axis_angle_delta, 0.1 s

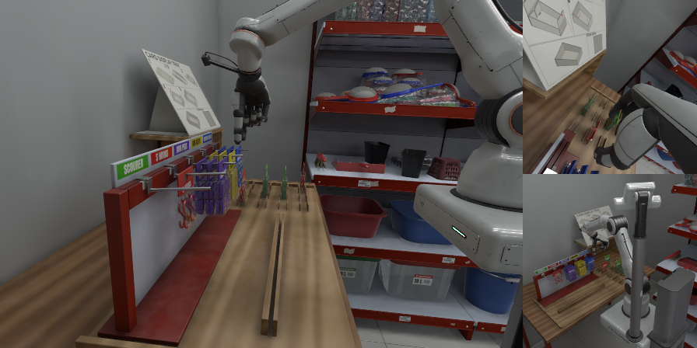R 674 -257 253, 6 1 -100, 0 -100 -1, 49, tips 22 18 177, 21 114 178, 9 62 105, -14 58 94, -30 56 84. Base. Camera 518 644 356, 9 -97 -24, -99 -10 4

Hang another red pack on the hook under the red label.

position: -0.3 -3.4 -4.2; rotation: -1.00 -0.08 0.00 0.7; thumb: 0.0 0.0 0.0; index: 0.0 0.0 0.0; middle: 0.0 0.0 0.0; ring: 0.0 0.0 0.0; little: 0.0 0.0 0.0
base: 0.0 0.0 0.0
